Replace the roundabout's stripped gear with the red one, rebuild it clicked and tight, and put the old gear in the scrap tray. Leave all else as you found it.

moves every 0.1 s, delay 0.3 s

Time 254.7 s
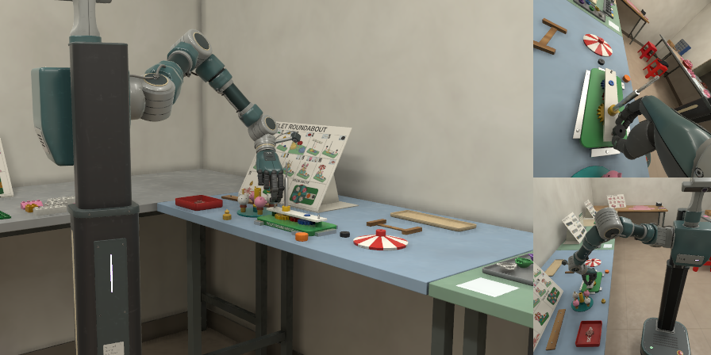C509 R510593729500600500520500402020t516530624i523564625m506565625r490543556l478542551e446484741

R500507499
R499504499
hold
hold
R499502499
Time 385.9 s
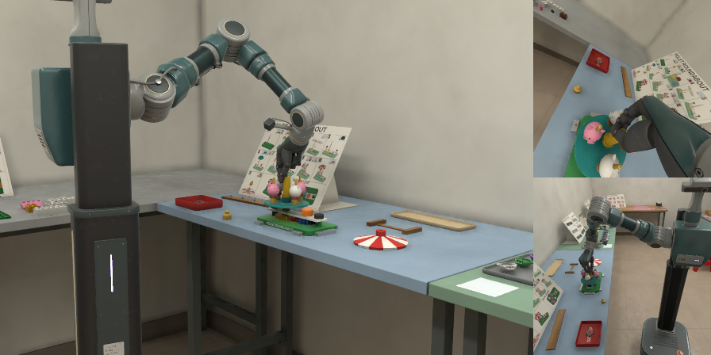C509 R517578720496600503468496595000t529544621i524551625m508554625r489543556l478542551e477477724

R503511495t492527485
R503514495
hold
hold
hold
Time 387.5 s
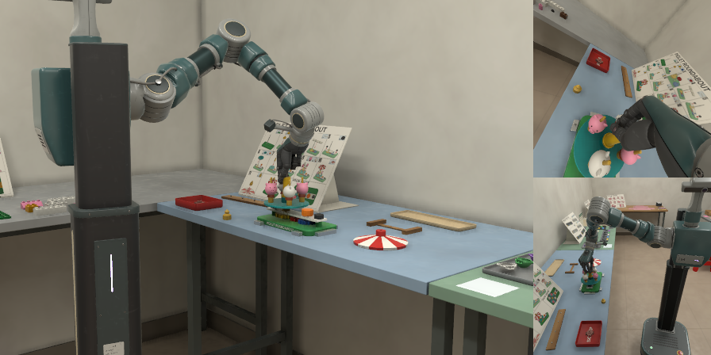C509 R517578720496600503468496595000t530547620i523551626m505551625r489543556l478542551e477478724

R502501495
R502505495
R503504494
Rt491525486
hold
Ri495479490
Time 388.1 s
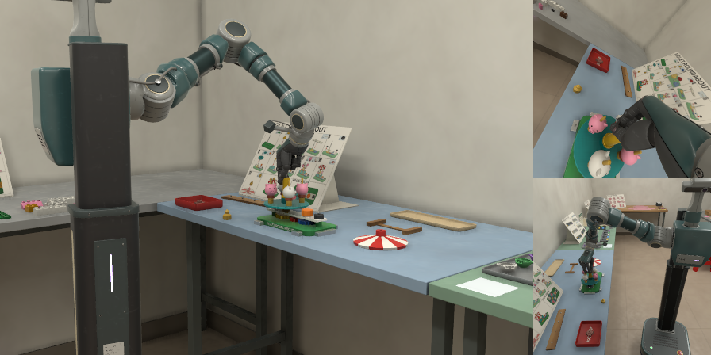C509 R517579720496600504468495595000t530547620i523551626m505551624r489543556l478542551e478478724

hold
R503502495t494524486i495480490
Rt492514493i498490495m500492494r500499502l500499501
Rt489489502i501509500m501511500r500499503l501498505
Rt488471505i501520500m501524501r500498508l500499506
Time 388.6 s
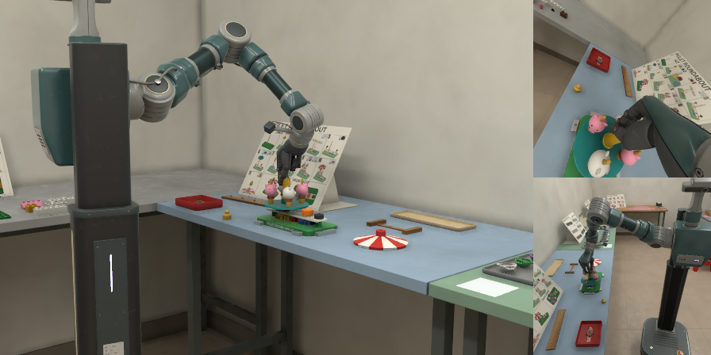C509 R517580720496600504468495595000t531547620i523551626m505551624r489543556l478542551e478478724

R502500495t487467505i500521500m501524501r500499505l501499507
Rt485470502i500516500m501516501
Rt491488499m501505500r500500502
Rt496497500
Ri500503500r500500502
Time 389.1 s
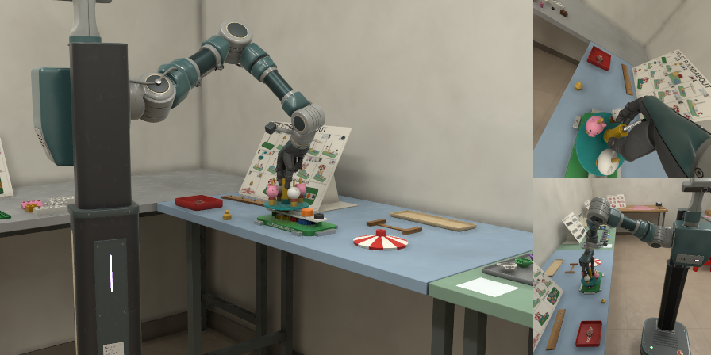C509 R518580719496600502468496595042t518518624i524574626m506576625r490541563l478540559e478479723

Rt499500501
Ri500504500r500499501
Rr500499501
R500497500
R500487500t500500499
R499474499
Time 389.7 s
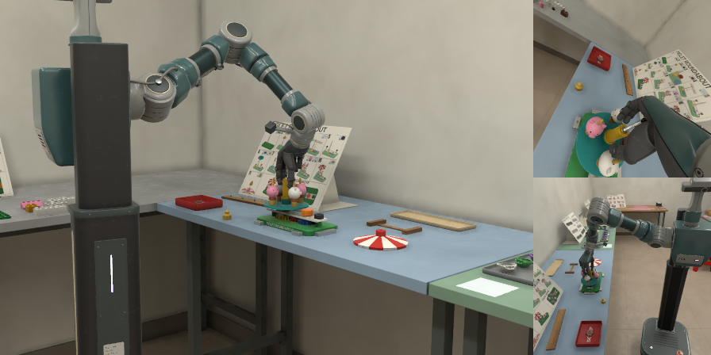C509 R517580719496600502468497595044t514517625i524575625m507577625r490540566l479539559e478479724

R498462498t501501500i499500500
R499455498i500499500
R500460498500501500500
R503472497500503500500
R512488491500509499500i500499500
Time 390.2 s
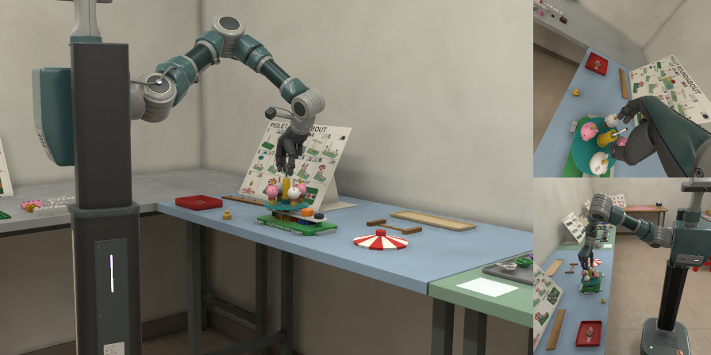C509 R518563719496600502468497595045t515517624i524577625m507577625r490540566l479539559e471472725

R523500484499515499500
R532510476499520499500
R537516471499524499500
R537520468499525499500
R536521468499526499500
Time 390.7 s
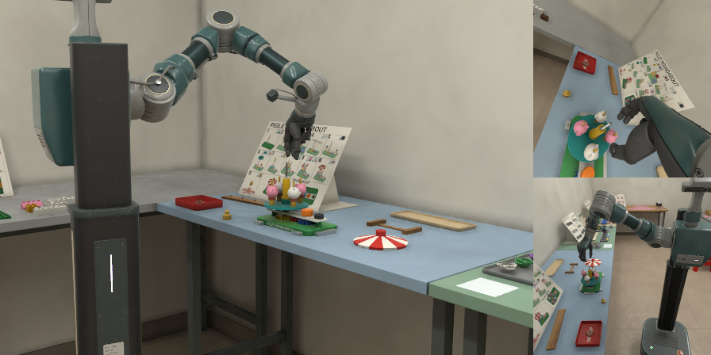C509 R526560713498600502488498599044t515517625i524576626m507577625r490540566l479539559e473472723

R535522467499526499500
R534522467499526498500
R534523467500526498500
R533523466500526499500
R532524465500526500500
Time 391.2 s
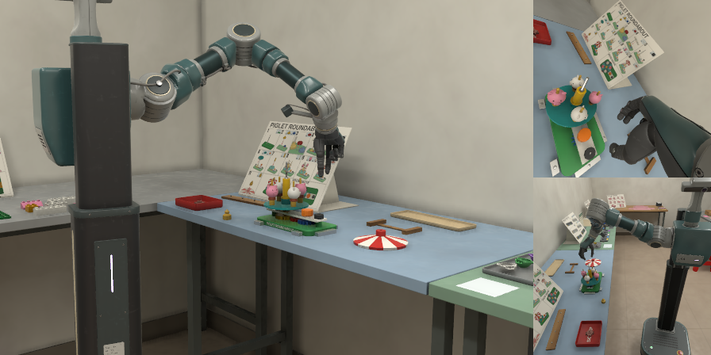C509 R546571696499600500534500594044t515517625i524576626m507577625r490540566l479539559e488483717

R531524465499526500500
R530525464499526499500
R529524463500526499500
R527524463500526499500
R526523464500525499500
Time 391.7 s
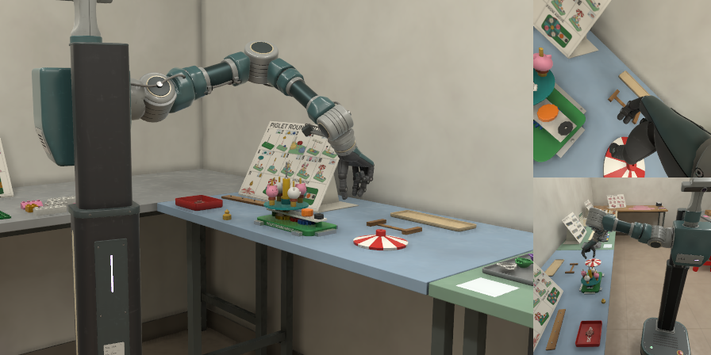C509 R563584678499600500573501568044t515517625i524576626m507577625r490540566l479539559e499496710

R520519470499521499500
R514514478499516499500
R507507488500509499500
hold
hold
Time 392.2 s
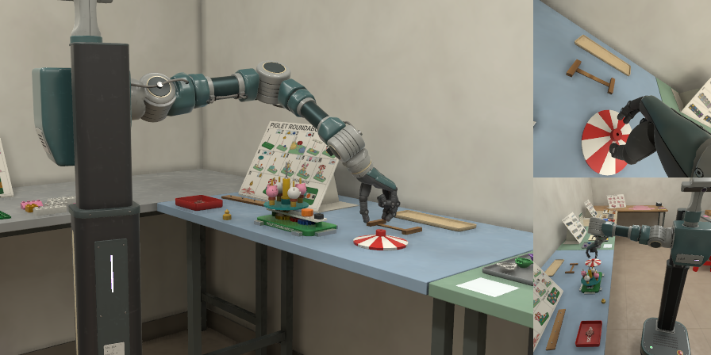C509 R576595660500600500594500533044t515517625i524576626m507577625r490540566l479539559e506508704

hold
hold
hold
R498500501
hold
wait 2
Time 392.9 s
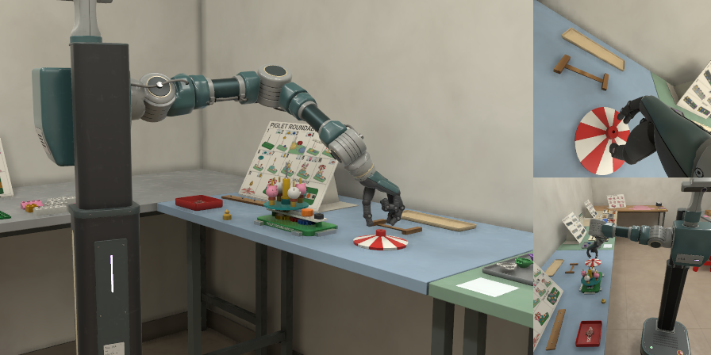C509 R576595660500600501595500532044t515517625i524576626m507577625r490540566l479539559e506509703

R499506501t500505500i500495500m500495500
R500512501
R500514501t500505500i500495500m500495500
R501512502t500505500i500494500m500495500
R500507501t500505500i500495500m500495500
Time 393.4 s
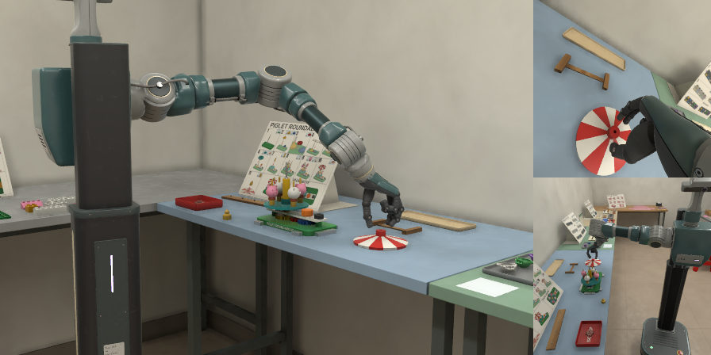C509 R576598661500600500595500532037t515521625i524572626m507573625r490540566l479539559e506510703

Rt500505500i500494500m500495500
Rt500505500i500494500m500495500
Rt500505500i500494500m500495500
Rt500502500i500499500m500495500
Rt500500499m500495500
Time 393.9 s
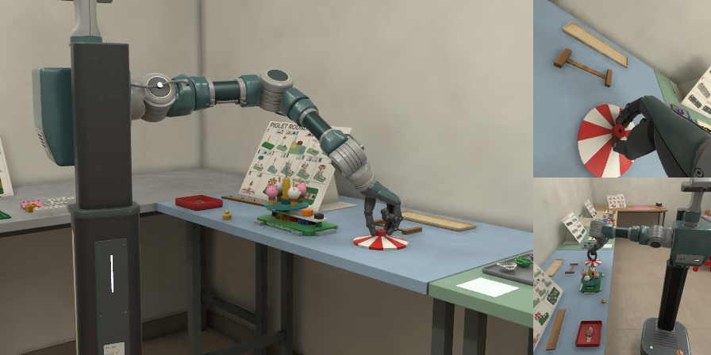C509 R577602661500600501595500532022t515528625i524564626m507565625r490540566l479539559e507512702

Rt500505499i499496499m500499500
Rt501512497i499492498m500497498r500501498l500500498
R499498500t501516496i499492498m499496498r500500497
R499496500m499495498r500500497l501500497
R499491500i499492498r500500497
R498486501t502514496r500500497l501501498
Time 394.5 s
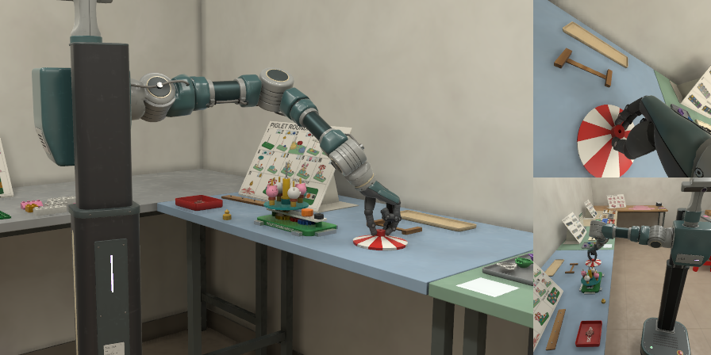C509 R577602661500600501595500532018t515529624i524562626m506562625r490540564l478540558e507512702

R495480505499498500500i498491497r500500497l500500498
R492474511500495500500m500494497r500500497l500500498
R484469522500492500500t502515496r500501497l500500498
R477466532500490500500l500501498
R473466540500488500500t503516496i499490497r500501498l500501498
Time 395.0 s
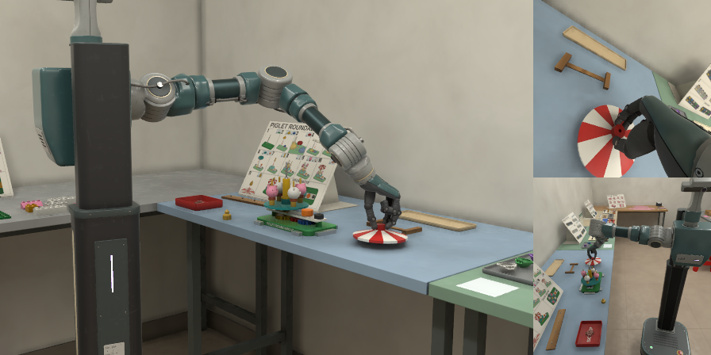C509 R576595662500600500594500534017t514530624i524562626m506562625r490540560l479540555e505506704

R472468541500488500500t503518495i499489497m500494498r500501498l500501498
R471470542500488500500
R471471542500488501500i498489496r500501499l500501499
R471471542500487501500m500493497r500502499
R471471542500487501500
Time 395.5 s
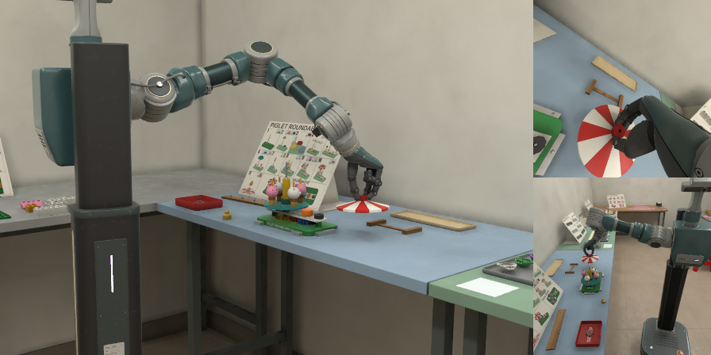C509 R564578680501600500586499551017t515530625i525562626m506562625r490541557l478541551e492487715

R471472542500488500500
R471472542500488500500
R471472542500488501500
R472473541501489501500
R476478534501491500500
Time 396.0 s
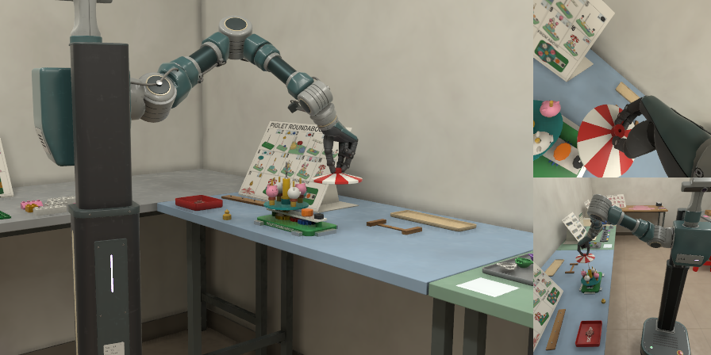C509 R549564703501600500572500569017t515530625i525562626m507562625r490543555l478542551e473472723

R482484524500493500500
R491491512500496500500
hold
R500499499
hold
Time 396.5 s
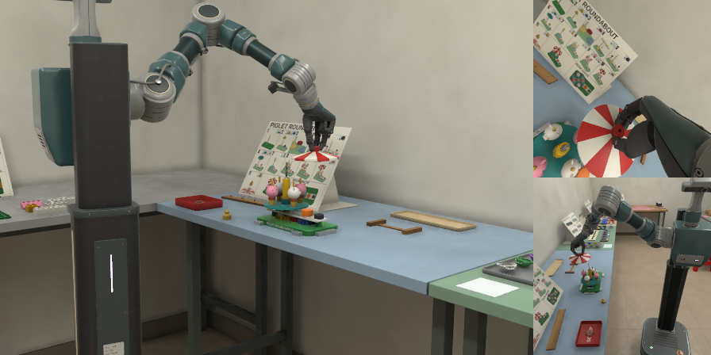C509 R537552721501600500560500580017t515530625i525562626m507562625r490543555l478542551e458466726

R499499499
hold
hold
R500499498
hold
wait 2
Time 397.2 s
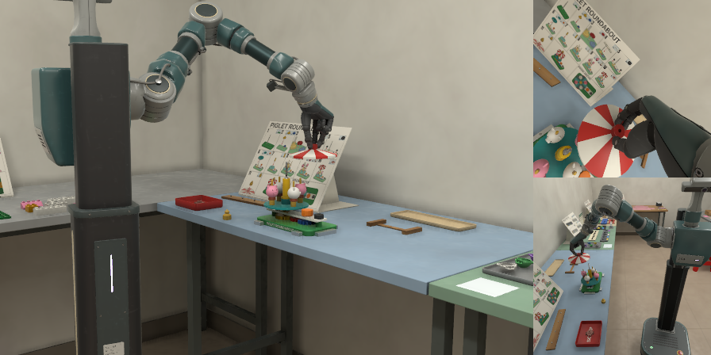C509 R537552721500600500560500580017t515530625i525562626m507562625r490543555l478542551e458466726

R486499496501499501500
R473500494
R465499493501500502500
R463500494501500502500
R468503495501500502500
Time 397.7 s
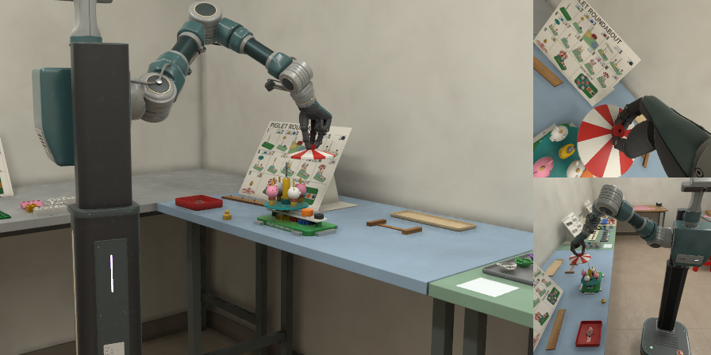C509 R532552720500600501559499581017t515530625i525562626m507562625r490543555l478542551e455464726

R476505496
R488503496
R496501498500500501500t504518494i497488496
hold
hold
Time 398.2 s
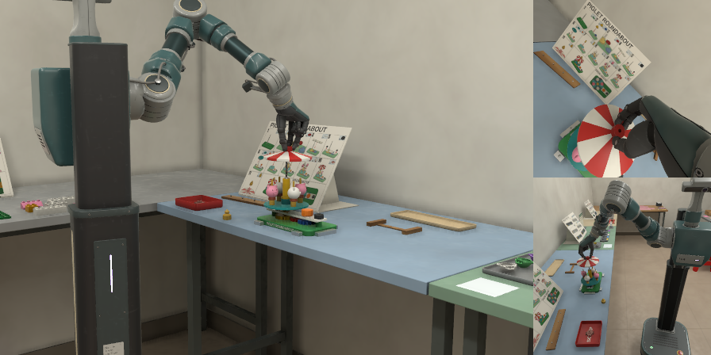C509 R518554718497600502559500581017t515530625i525562626m507561625r490543555l478542551e447462727

R500502498501500500500
R500505498
R500507498
R500506499
R499503499
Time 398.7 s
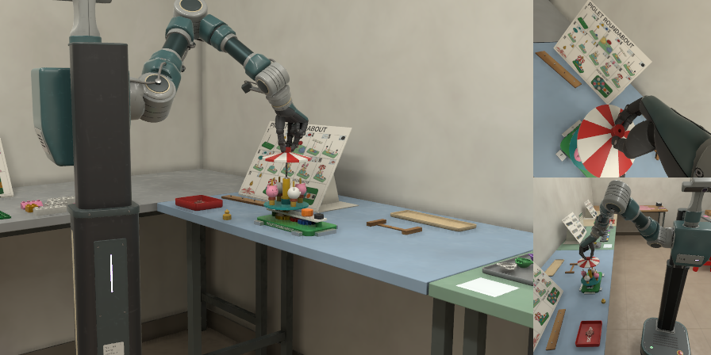C509 R518555718497600503559500581017t516530624i524562626m506561625r490543555l478542551e448462727

Rt501518495m500495498
hold
hold
R500510498
R500519499
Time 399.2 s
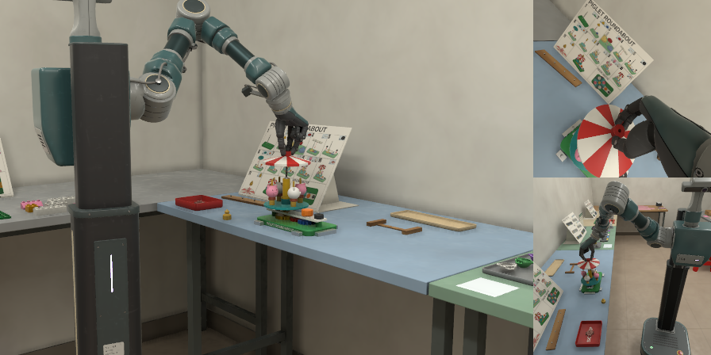C509 R518557718497600503559500581017t515530625i524562626m507561625r490543555l478542551e449462727

R500521499e516507500
R499515498
R499511498
R499509498
R500506499
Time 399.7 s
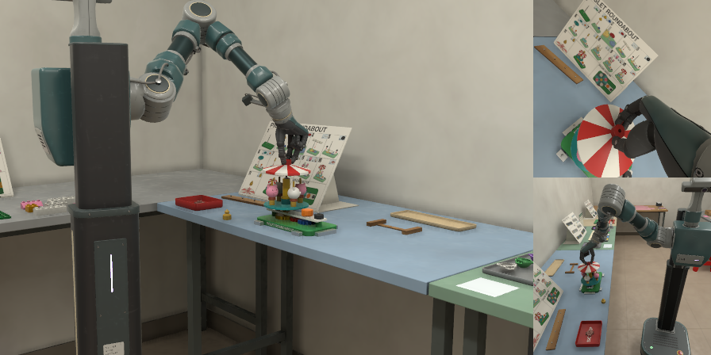C509 R518564718497600503559500581017t515530625i524562626m507561625r490543555l478542551e454465727

hold
hold
hold
hold
hold
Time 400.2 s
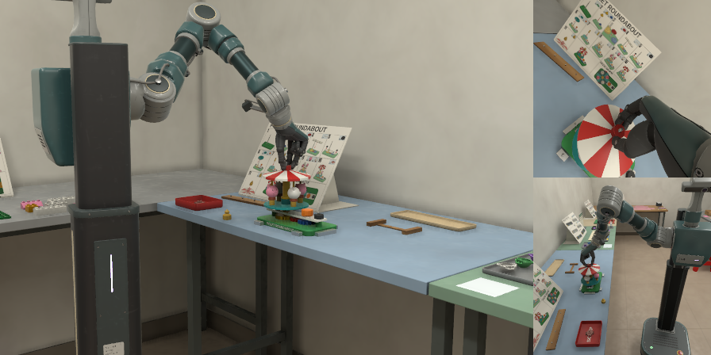C509 R518567718497600503559500581019t515529625i524563626m507562625r490543555l478542551e456466728

Rt501509498i499494498m500497499
Rt499500500i500499500m500499500
Rt500499500i500501500m500501500
Rt500499500i500502500m500502500
Rt500499500i500502500m500503500
Rt500498500i500503500m500503500
Rt500493500i500508500m500508500r500498504l500498503
Rt500490499i500511499m500511500l500499503
Rr500498507l501498505
Rr500500504l501500503
Rt500499500r500500504l500500503
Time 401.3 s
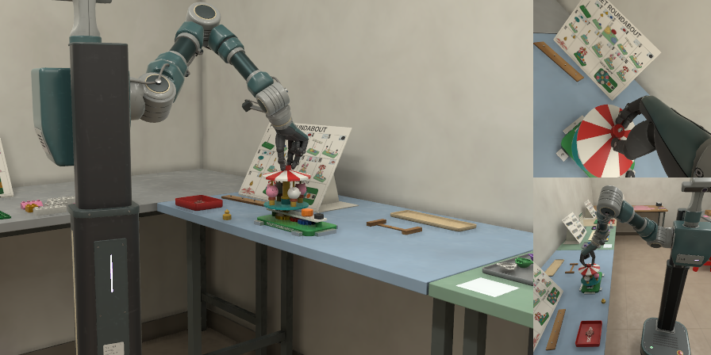C509 R518567718497600503559500581031t515523625i524570626m507569625r490542558l478541552e456466728

Rm499501500l500500502
Rr500500502
R499499498r500500502l500500501
R499491498l500500501
R499478499r500499501
R496471498500495500500l501499501
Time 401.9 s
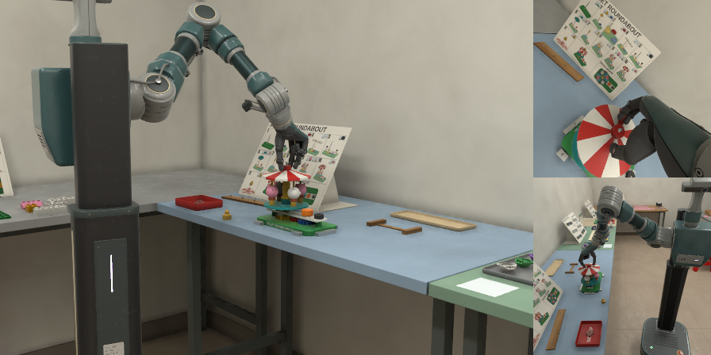C509 R518567718497600503559500581044t515517624i524576625m506576625r490541565l478540558e456466728

R491474495500487499500l501499501
R480487493499476499500
R466504493499464498500
R457519495499456498500
R454529500500451498500e519505498
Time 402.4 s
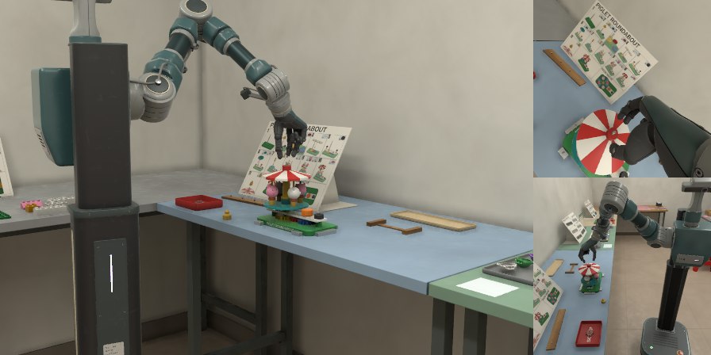C509 R516557717498600502548499588044t515517624i524576625m506576625r490540566l479539559e451461725

R455535506500449499500e518509501
R457538511500449499500
R460539516500449500500
R463539521500448500500
R466540524500449500500
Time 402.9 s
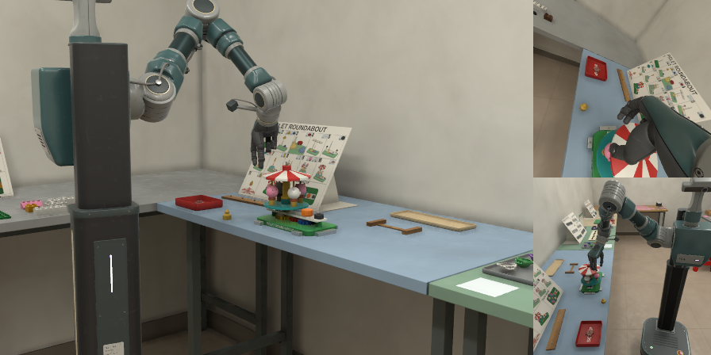C509 R494569718500600500467500595044t515517624i524576625m506576625r490540566l479539559e457464725

R470540528500449500500
R476536526500455500500
R484529520500465500500
R491518512500478500500
R496508504501490500500
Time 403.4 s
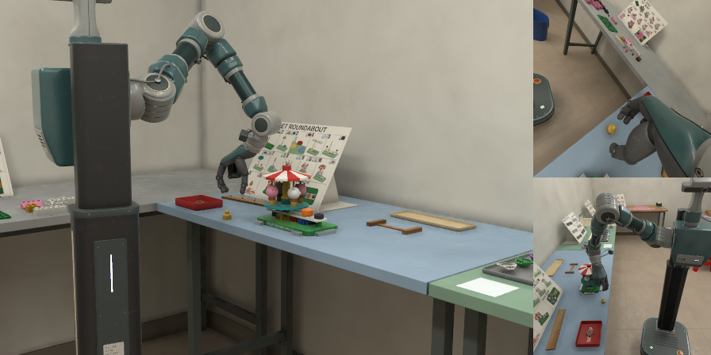C509 R476590731500600500404501529044t515517624i524576625m506576625r490540566l479539559e455477735

hold
hold
hold
hold
R501510498t500503500i500498500m500497500
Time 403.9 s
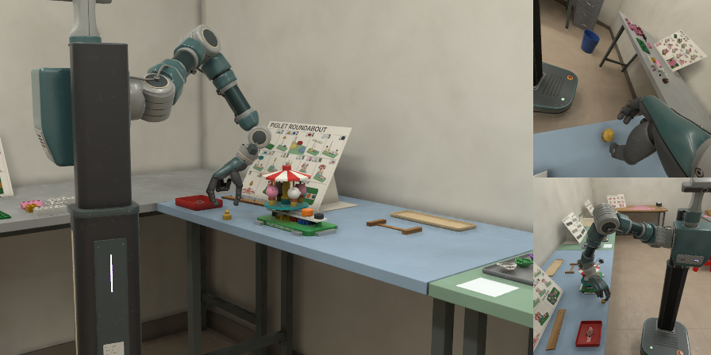C509 R473597735501600500400501502044t515517624i524576625m506576625r490540566l479539559e453481738

R502521497i500499500m500499500
R503526497t501508499i499497500m500497499r500500498l500500499
R502523498500500500500t501500500i500501500m501500500r499500500l500500501
R500514498t500505499i500497500m500497499r500500499l500500499
Rt499498501i500499501m500499501r500500501l500500501
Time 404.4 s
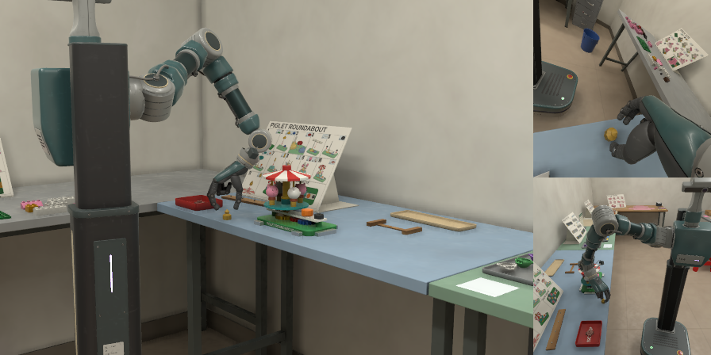C509 R474603735500600500400500503040t515520624i524575625m506575625r490540566l479539559e457486739

Rt500503500i500499500m500499500
Rt500510498i500496499m500496499r500501498l500501498
Rt501515497i500493499m500493498r500500497l501500497
R500501499t501516496i499492499m500493498r500500497l501500497
R501499499t501510497i499492499m500495499r500500497l501501498
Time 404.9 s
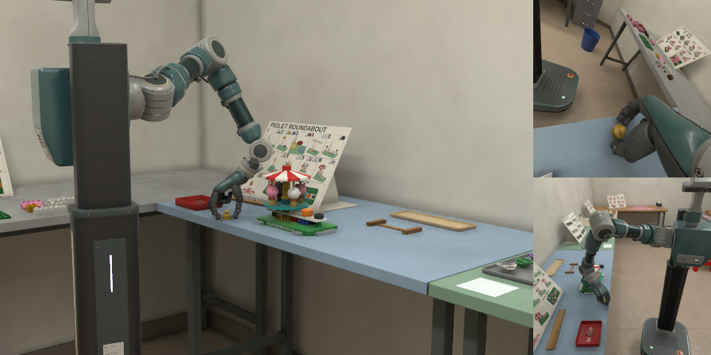C509 R474607735500600500400500503035t515523624i523573625m506572625r490540566l479539560e458489739

Rt500508498i499492499m500495499r500500497l501500498
R500499498m500495499r500500497l500500498
Rm500495499r500500497l500500498
Rt501508498l500500498
Rt501506499i500495500m500497500r500501497l500501498
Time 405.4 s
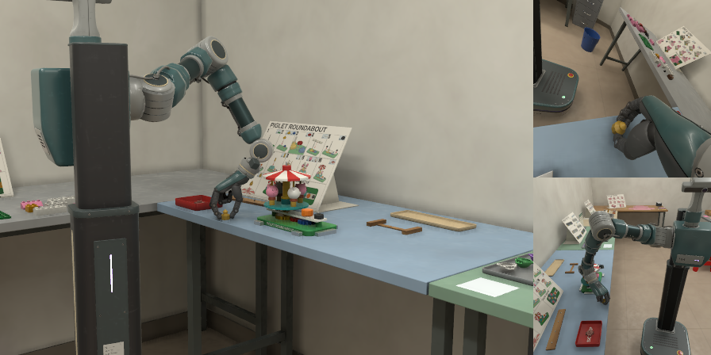C509 R474607735500600500400500503019t516534622i523570625m506566624r490540561l479540555e458489739

Rl500501498
Rt501507498i500495499
Rt501510498i499494499m500496499r499501499l500501499
R500498499t501511497m500495498
R500495499500499500500i499493499r499502499
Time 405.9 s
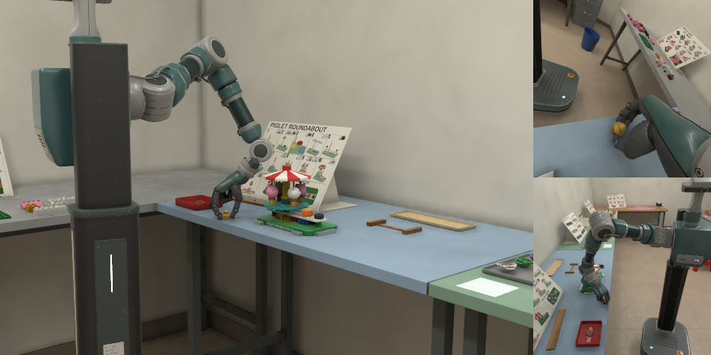C509 R474607734500600500400500503019t516532623i524568625m506566625r491541557l479541552e458488739

R499486499500496500500t501509497
R500475498500490500500i500494499m500496499
R504462497500476500500e480480498
R510454495500462500500t501510497i499494498
R517452493500455499500t501511497i499493498m499494498
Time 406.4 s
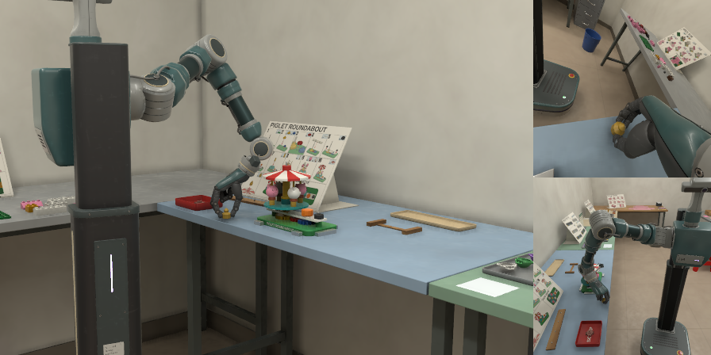C509 R474602734500600500400500496019t516533623i524568626m506565624r490543556l478542551e455485739

R522454491499453499500t502513496i499492498
R526456489499453499500t502514496m500494498
R528458488499453500500i499491498m500493498
R531459487499452500500e483481489
R533461486499452499500e485479486
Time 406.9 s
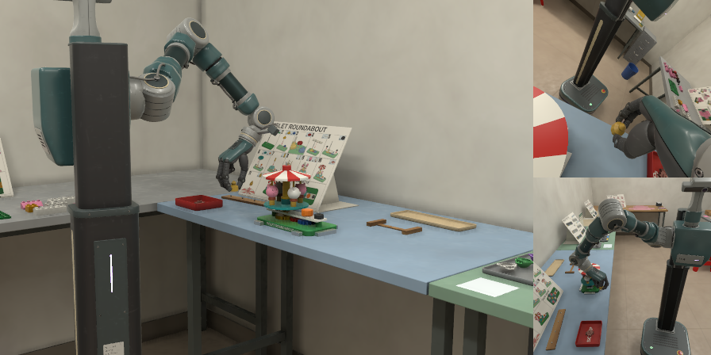C509 R482580732500600501426501433018t516533623i524568626m506565625r490543556l478542551e440473737

R535463485499453498500e486478484
R536465485499453498500e489477482
R538470485499454499500
R539477485499456499500
R534491486499462499500
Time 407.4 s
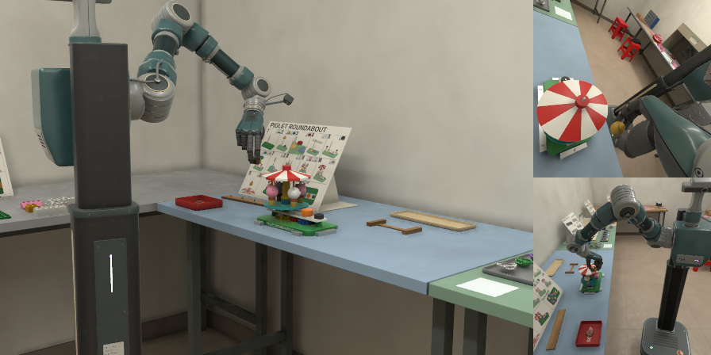C509 R499560725500600501502501400017t516534623i525568626m506564625r490543556l478542551e432460728

R525505489500469499500
R515517494500475499500
R507520497500480499500
R501514498500488499500
R499505499
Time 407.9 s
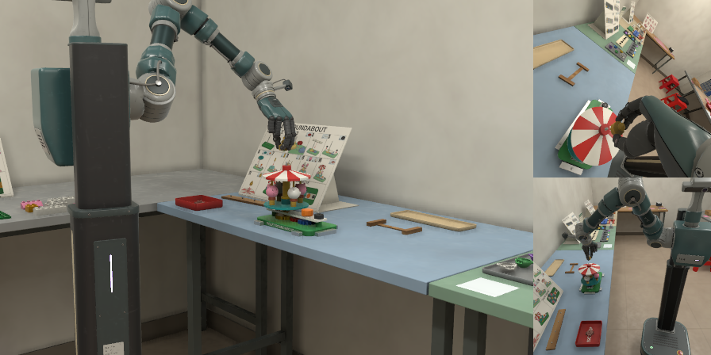C509 R516554719499600500565501424017t516534623i525568626m506564625r490543556l478542551e436453721

Rt501512497i498491498m500496499
Rt501509497i498492498m500498499
hold
Ri498493498
R500500498
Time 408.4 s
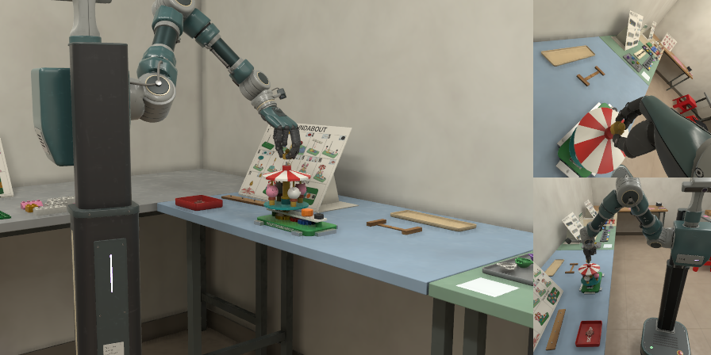C509 R517559719500600500575500434018t516533624i525568626m506564625r490543556l478542551e437454722

hold
hold
hold
R498502499
R497505498
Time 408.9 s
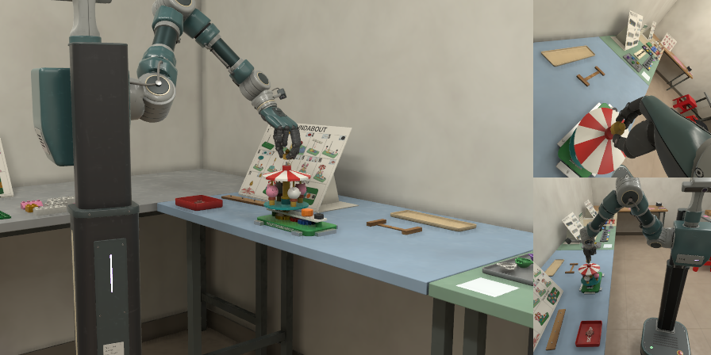C509 R517559718500600500575500434018t516533623i524568626m506564625r490543556l478542551e437454722

R498507498
R499506499
R500504499
hold
hold
Rm501497499
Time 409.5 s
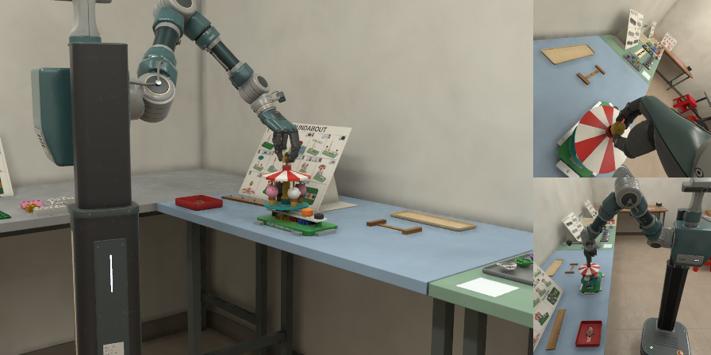C509 R516562719500600500575500434018t516533623i524568626m506564625r490543556l478542551e437456723

hold
R502502499
R504504500
R504503501500503500500t502512497
R503502501500507500500t503515496m500497499
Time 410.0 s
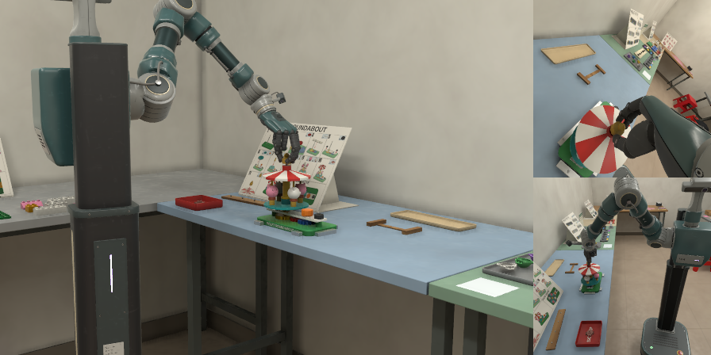C509 R517563718500600500575500434018t516532623i524568625m506564625r490543556l478542551e438456724

R502502501500514500500t504517495i499494499m500496499
R502502500500524500500
R502502500501539500500t506516495m500495498
R502502500501552500500
R502502499501558500500
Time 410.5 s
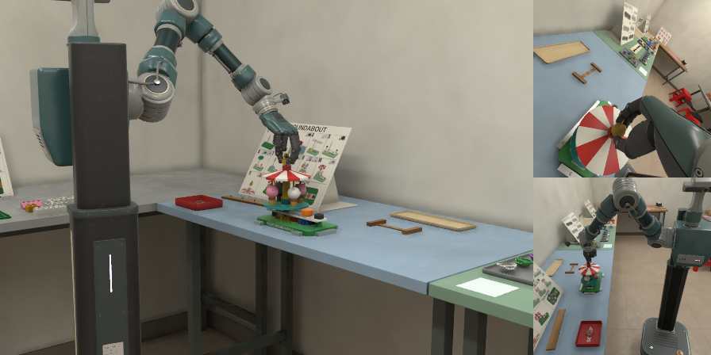C509 R517563719500600500564500423018t513532624i523566625m506564625r490543556l478542551e440460726

R502502499500559501500e540524507
R502502498501559501500t507516495m500494498
R502502497501560501500
R502502497501560501500
R501502496501559501500e537512489
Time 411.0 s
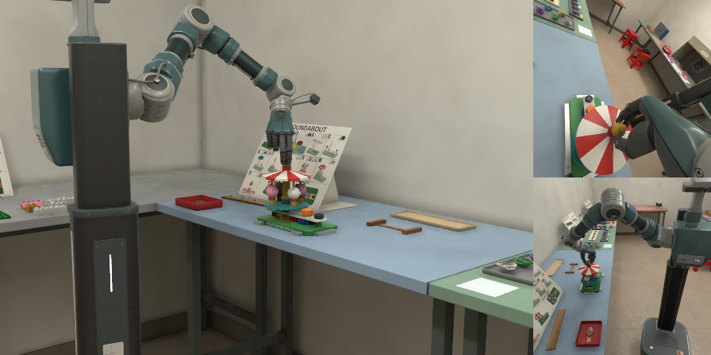C509 R517563719500600500474500403018t513532623i523566625m506565624r490543556l478542551e456470731

R501502496501559500500t507517494i499493498e531507487
R500502496500560501500e525505487
R499502496500560501500
R499502495501560501500t506515495
R498502495501560500500
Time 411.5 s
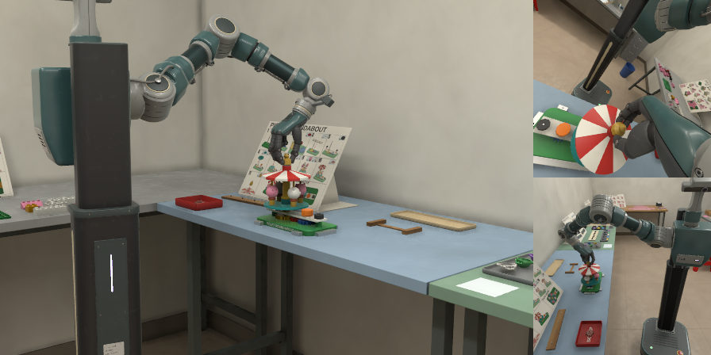C509 R518563720501600500403501476018t515533623i523567625m506564624r490543556l478542551e472475726

R497502496501560500500
R497502497501560501500
R497501497501560501500
R497501498500560501500
R497502499500559500500
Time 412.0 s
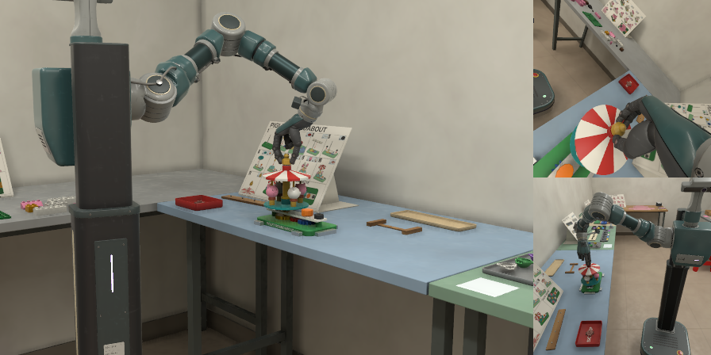C509 R519563719501600500434500575018t516532623i523567625m506564624r490543556l478542551e471472724

R496502500501559500500t504517495e467489509
R496501500501560500500t503516495m500496499e460491510
R497502501500560501500e453495513
R497502502500559501500
R498502502500557500500
